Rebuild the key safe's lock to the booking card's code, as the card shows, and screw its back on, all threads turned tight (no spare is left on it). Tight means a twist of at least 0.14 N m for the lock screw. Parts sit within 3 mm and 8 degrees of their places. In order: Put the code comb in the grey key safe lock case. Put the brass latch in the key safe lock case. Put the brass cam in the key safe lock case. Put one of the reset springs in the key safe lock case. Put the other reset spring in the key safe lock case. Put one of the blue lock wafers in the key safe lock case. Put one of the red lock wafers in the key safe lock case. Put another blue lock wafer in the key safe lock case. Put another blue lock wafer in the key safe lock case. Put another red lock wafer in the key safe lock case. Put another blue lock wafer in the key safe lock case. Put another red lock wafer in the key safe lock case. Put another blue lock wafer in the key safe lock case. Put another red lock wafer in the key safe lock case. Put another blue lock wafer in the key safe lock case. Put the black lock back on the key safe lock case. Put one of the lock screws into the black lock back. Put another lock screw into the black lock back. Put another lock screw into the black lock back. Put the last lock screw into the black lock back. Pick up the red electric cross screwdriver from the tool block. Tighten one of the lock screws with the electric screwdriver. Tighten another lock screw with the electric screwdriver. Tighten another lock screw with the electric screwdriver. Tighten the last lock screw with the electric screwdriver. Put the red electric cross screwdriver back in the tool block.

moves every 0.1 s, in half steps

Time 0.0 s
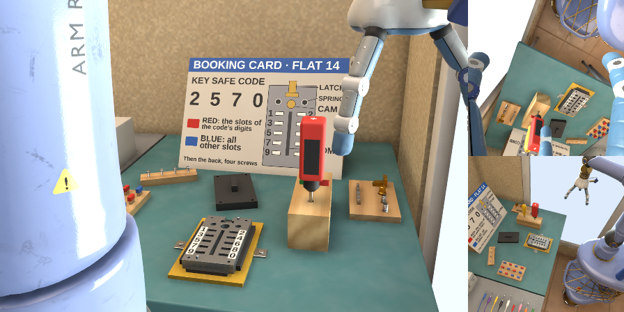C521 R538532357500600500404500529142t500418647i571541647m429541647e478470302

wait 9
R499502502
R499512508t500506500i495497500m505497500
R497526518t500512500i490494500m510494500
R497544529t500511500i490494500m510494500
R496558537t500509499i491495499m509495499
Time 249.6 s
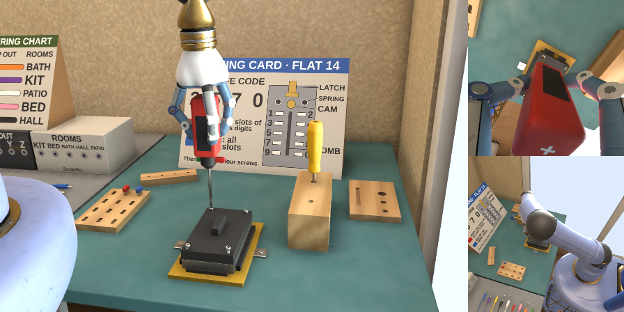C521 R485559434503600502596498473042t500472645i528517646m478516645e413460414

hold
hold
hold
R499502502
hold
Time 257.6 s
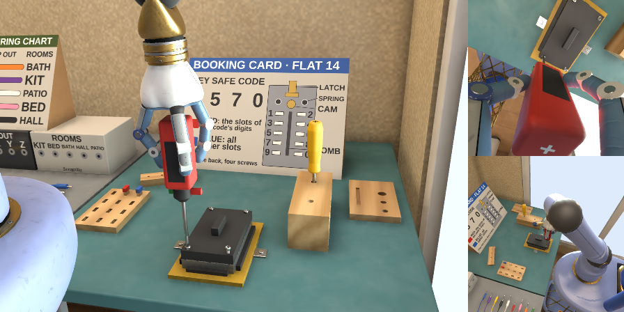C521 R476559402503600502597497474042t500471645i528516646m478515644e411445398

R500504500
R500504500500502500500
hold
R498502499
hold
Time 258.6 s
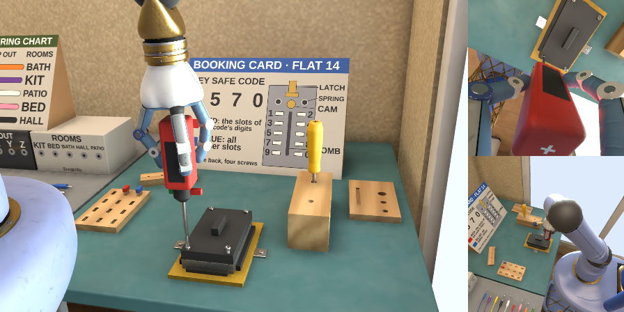C521 R476559402503600502596497473042t500471645i528516646m478515644e411445398

hold
hold
hold
hold
R498504499
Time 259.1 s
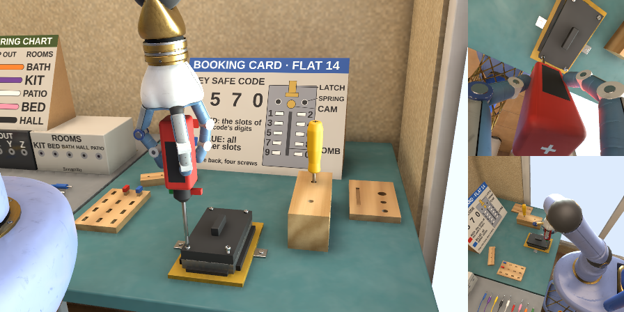C521 R476559402503600502596497473042t500471645i529516646m479516644e411445398

hold
R500498500500500500500
hold
hold
Ri458481474
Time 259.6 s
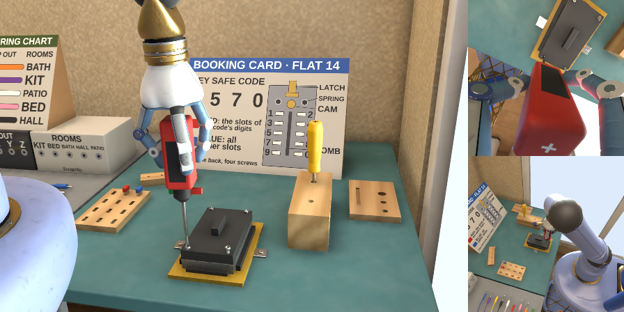C521 R476559402503600502597497474042t500471645i530514646m480516644e411445398

hold
R500498500500498500500
R500498500500490500500
R502498501500484500500
R502498501500480500500
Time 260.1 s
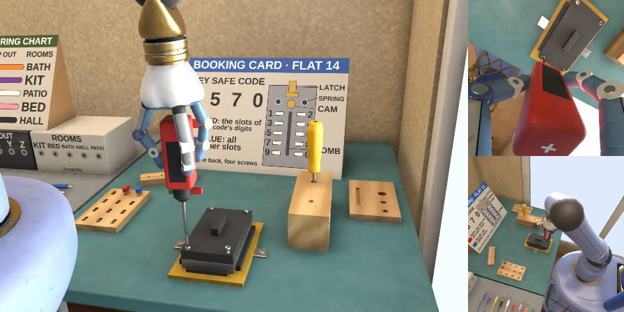C521 R477559402503600503598497482042t500471645i529516646m479515645e412444397

R500496500500484500500
R500496500500492500500
R500496500
R500496500
hold
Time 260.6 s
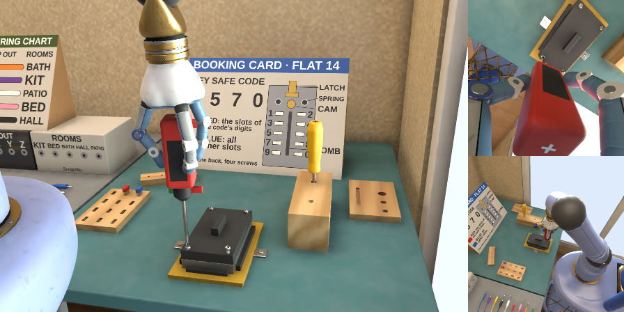C521 R477558402503600503599497488042t500471645i529516646m479515645e413443396

hold
hold
R500488500
R503478499
R513470494500502500500
R529468492500506500500
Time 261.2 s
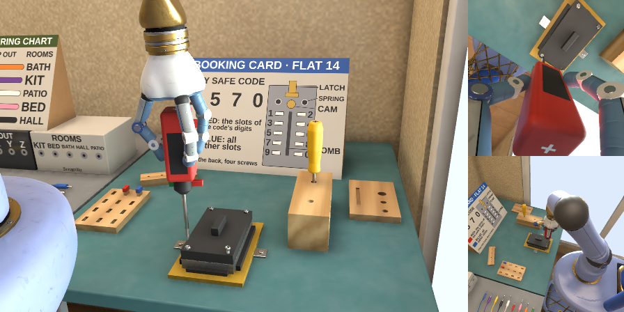C521 R478555402503600503599497487042t500471645i529516646m479515645e412442394

R553474487500512500500
R568482480500516500500
R564500481500516500500e550520531
R547514485500512500500
R525518493
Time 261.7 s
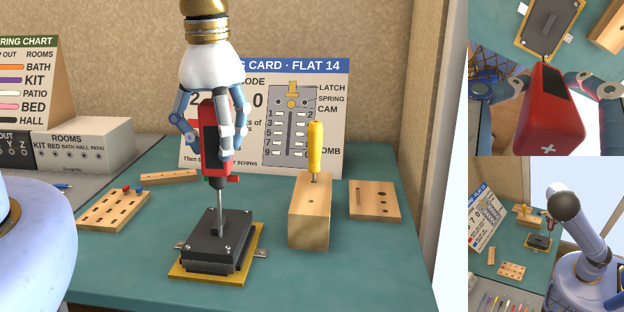C521 R492553398503600502597498475042t500471645i528516646m479515645e422445400

R510512497
R500504500
hold
hold
hold
R501502498500504500500
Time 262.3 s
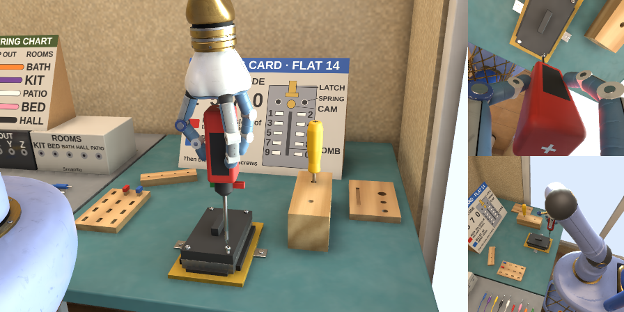C521 R493555397503600502597498475042t500471645i528516646m479515645e424446401

R499506497501508498500
R499508497
R500506500
R504502502
R506500502
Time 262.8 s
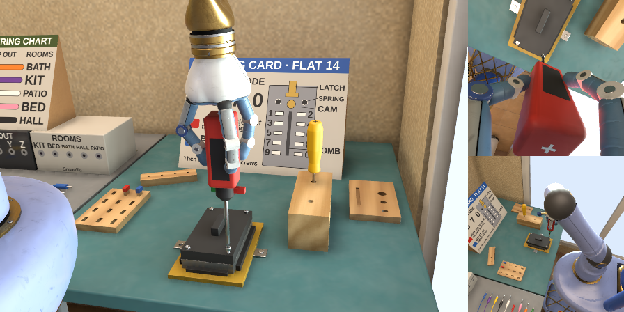C521 R493557397504600503596497472042t500471645i528516646m479515645e425447402

R502498505
R499498508
R497498507
R494498504
R492498499
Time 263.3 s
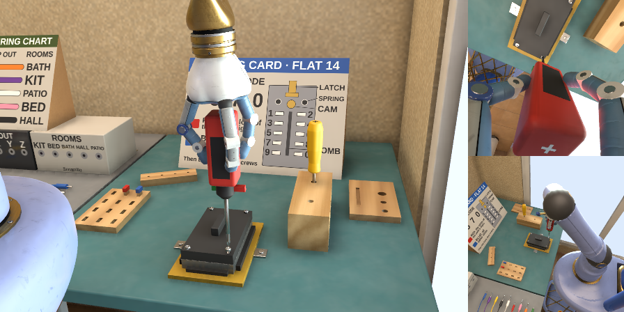C521 R493557399504600502596497472042t500471645i528516646m479515645e424447402

R491498494
R497498492
R501498492
R505498493
R506498496
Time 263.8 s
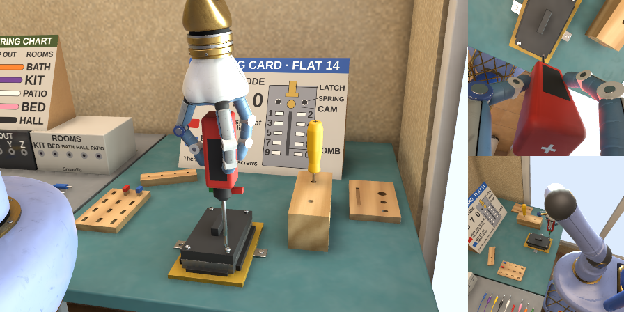C521 R492557397504600503596497472042t500471645i528516646m479515645e424446401

R506498500
R506496502
R501490503
R497484501
R496486500
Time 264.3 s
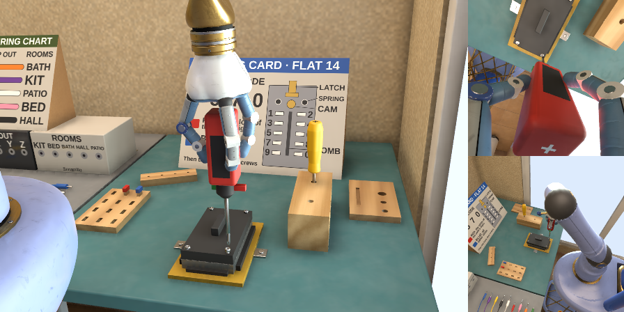C521 R493555397504600503596497472042t500471645i528516646m479515645e424446401

hold
hold
hold
R500504500
R499512502
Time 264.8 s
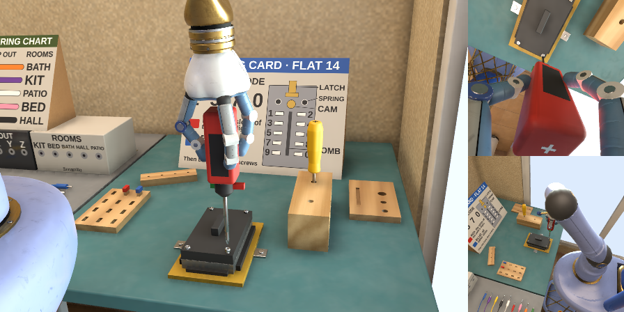C521 R493555397504600503596497472042t500471645i528516646m479515645e424446401

R499514502
R499510502
R500504500
R501500498500498500500
Rt500528487m532480478
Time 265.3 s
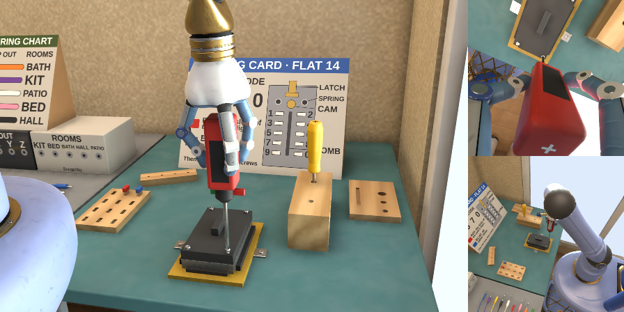C521 R493558398504600502596497472042t500472645i528516646m479515645e425447402

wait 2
R500504500
R500506500
R500508500
R500510500
hold
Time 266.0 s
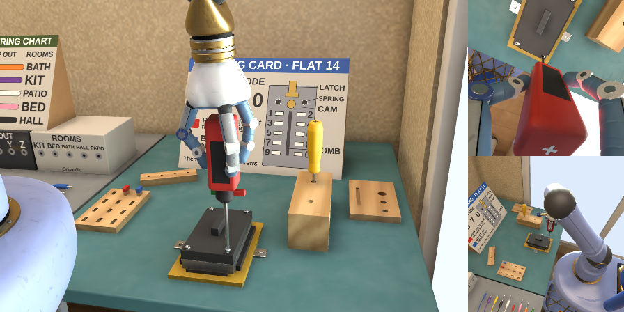C521 R493558398504600503596497473042t500472645i529516646m479516645e425447402

R497510501
hold
hold
R500510500
hold
